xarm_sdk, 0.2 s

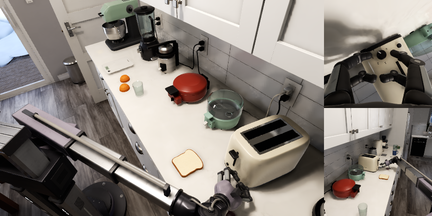R 18 -954 48, 82 -39 -42, 56 69 45, 40, tips 18 -20 137, 18 36 147, -18 11 108, -18 -11 108. Camera -383 -846 775, 68 27 -68, 28 -95 -10
arm.set_servo_cartesian([18.3, -954.0, 48.2, 132.9, 52.0, 100.6])
arm.set_gripper_position(268)
arm.move_thumb(18.2, -19.6, 137.1)
arm.move_index(18.4, 36.2, 146.6)
arm.move_middle(-18.4, 11.2, 108.3)
arm.move_ring(-18.4, -11.2, 108.3)

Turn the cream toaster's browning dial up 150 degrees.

arm.set_servo_cartesian([4.7, -936.5, 55.0, 134.0, 55.0, 100.4])
arm.set_gripper_position(266)
arm.move_thumb(18.2, -19.9, 137.4)
arm.move_index(18.4, 35.8, 146.6)
arm.move_middle(-18.4, 11.4, 108.1)
arm.move_ring(-18.4, -11.4, 108.1)
